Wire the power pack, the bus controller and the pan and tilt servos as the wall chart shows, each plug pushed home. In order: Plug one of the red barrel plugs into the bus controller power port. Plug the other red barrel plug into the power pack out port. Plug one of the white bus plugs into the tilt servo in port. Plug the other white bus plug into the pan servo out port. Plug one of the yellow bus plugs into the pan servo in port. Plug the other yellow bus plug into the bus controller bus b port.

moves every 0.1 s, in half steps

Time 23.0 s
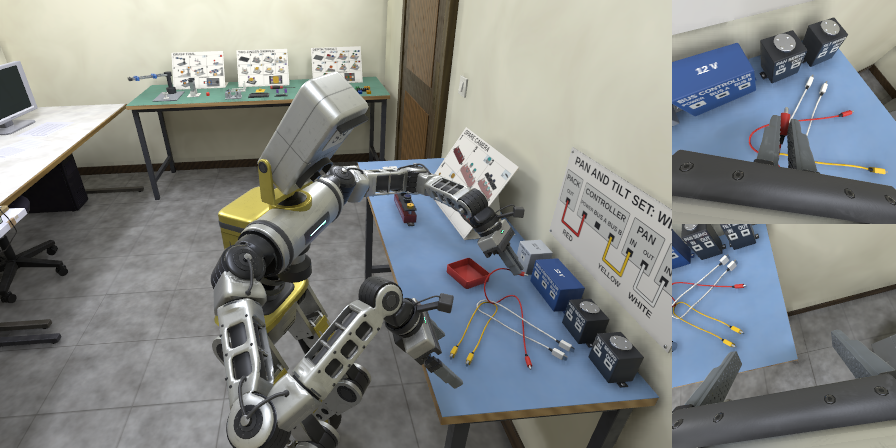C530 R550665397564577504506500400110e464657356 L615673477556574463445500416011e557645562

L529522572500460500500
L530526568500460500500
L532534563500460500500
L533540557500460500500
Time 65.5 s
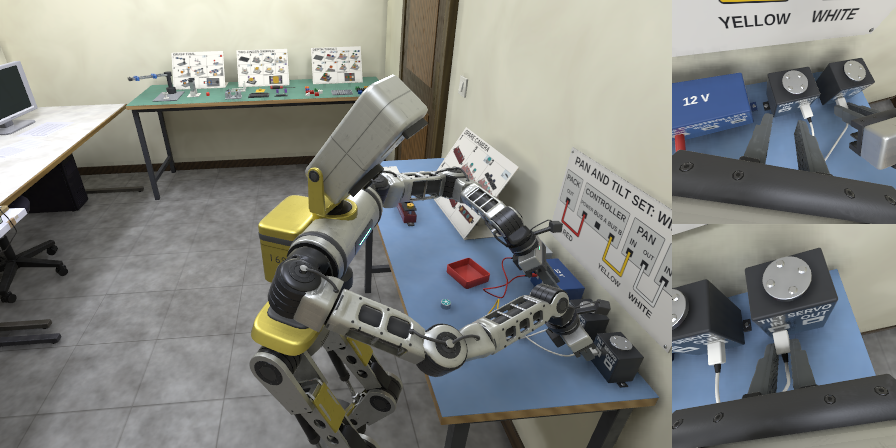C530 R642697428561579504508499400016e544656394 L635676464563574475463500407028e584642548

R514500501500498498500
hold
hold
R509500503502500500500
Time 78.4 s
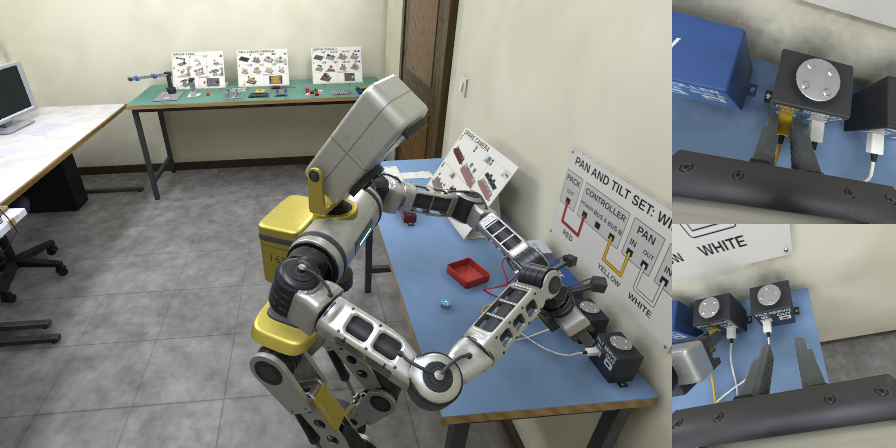C530 R628671417564576508513500401028e537651372 L642695458559581505508500400016e590650525

hold
hold
L508498501500500498500
L502498502500500498510
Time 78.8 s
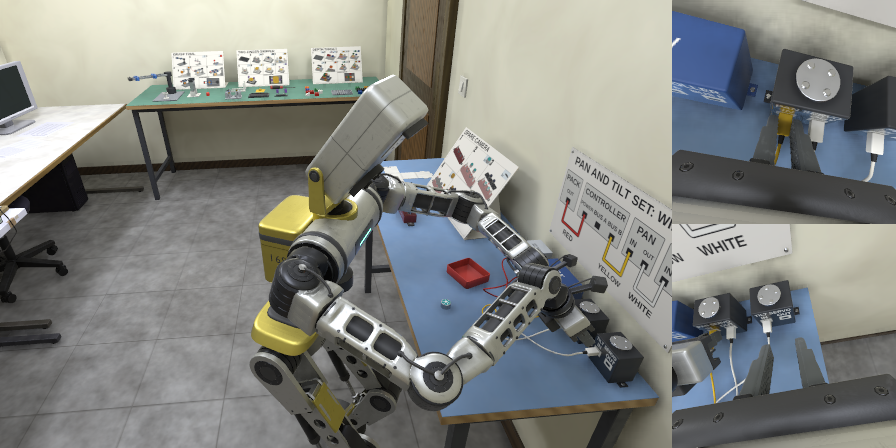C530 R628672417564576508513500401028e537651372 L642695458558581505508500400016e590650525

L500498500500500498508
hold
hold
L498500500
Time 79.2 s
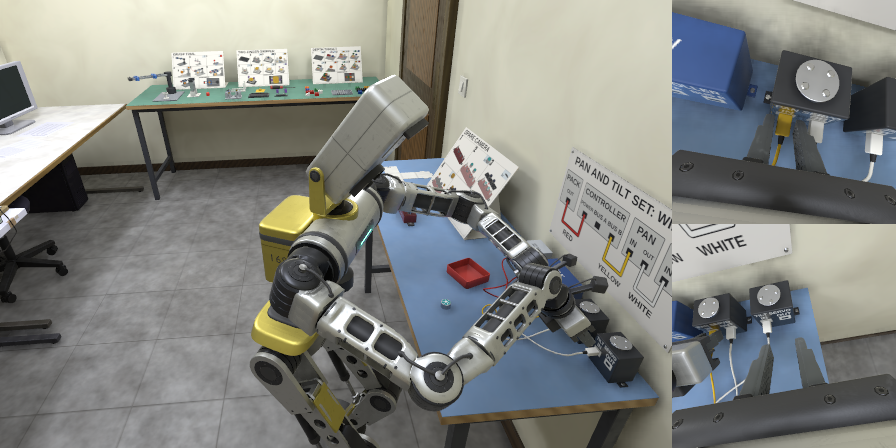C530 R628672417564576508513500401028e537651372 L642695458559581505508500400024e590650525

L492490499
L484478499
L477464496500506500500
L477458496500512500505
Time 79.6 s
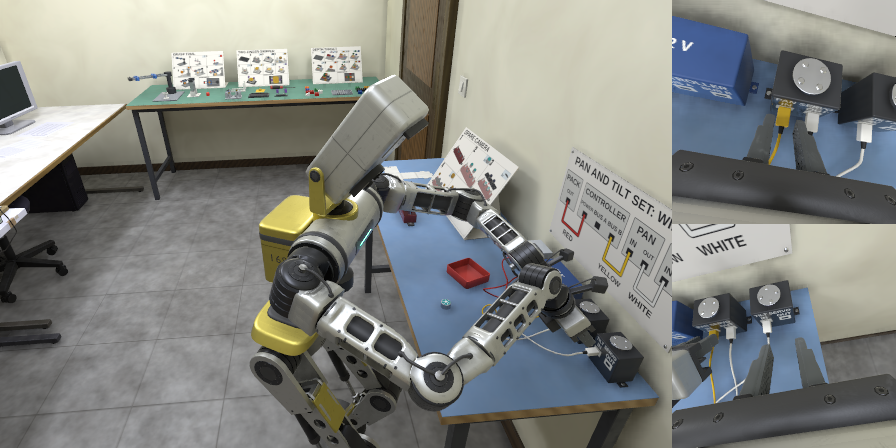C530 R628672417564576508513500401028e537651372 L638689458559580503505500400027e590649526

L479456496500522500500
L481458493500530500500
L484458493500536500500e498472533
L484460491500538500500
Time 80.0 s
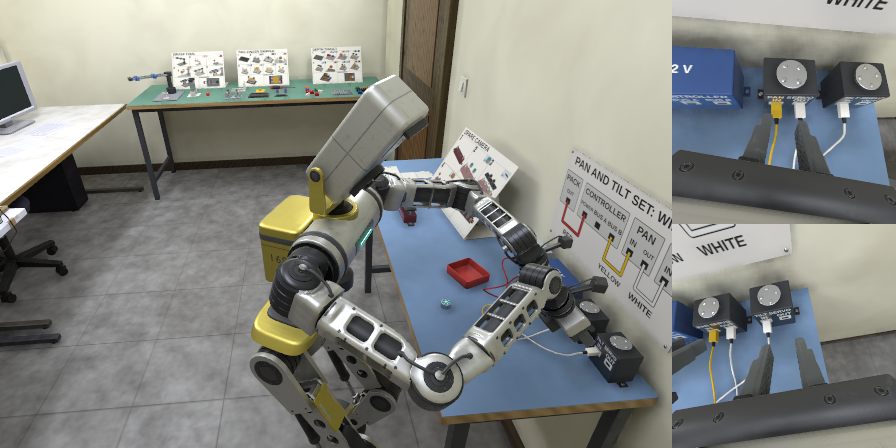C530 R628672417564576508513500401028e537651372 L635680456559580490483500401029e590644532

L484460491500540500500
L480460489500540500500
L478462490500538500500
L472466489500538500500
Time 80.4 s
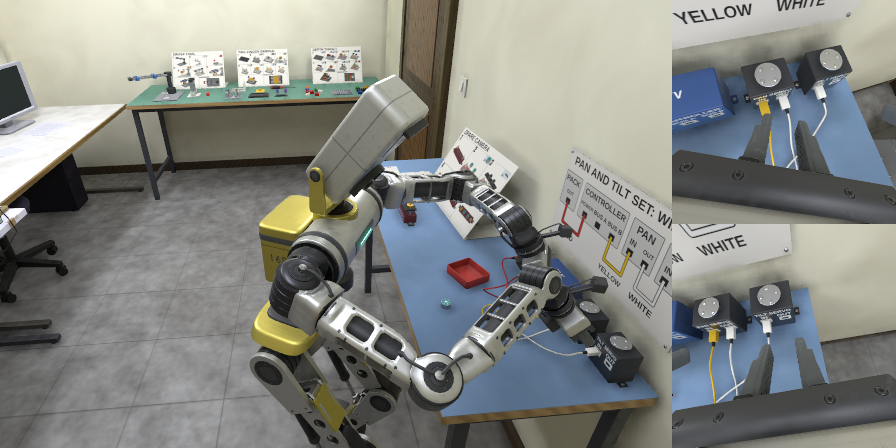C530 R628672417564576508513500401028e537651372 L630672454554580474455501410029e588640538

L470466489500538500500
L468468490500538500500
L465472486500538500500
L461478485500538500500
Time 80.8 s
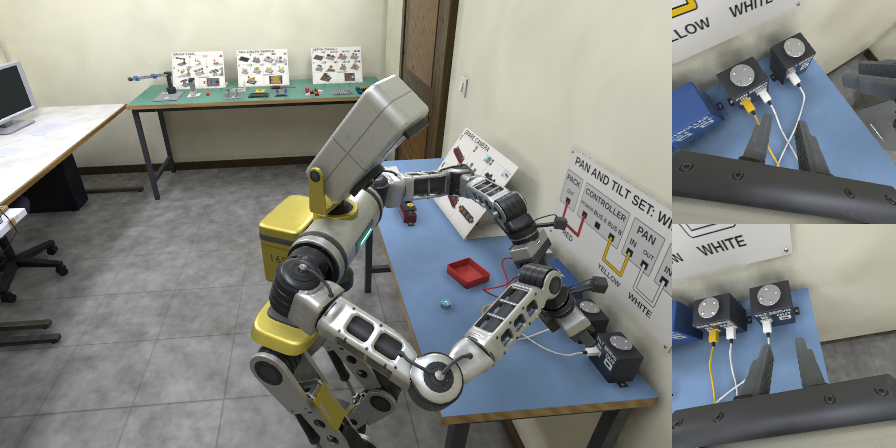C530 R628672417564576508513500401028e537651372 L624666452546580461435501424029e587638543

L459482485500538500500
L457486487500540502500
L455490486498540502500
L455496486498538500500
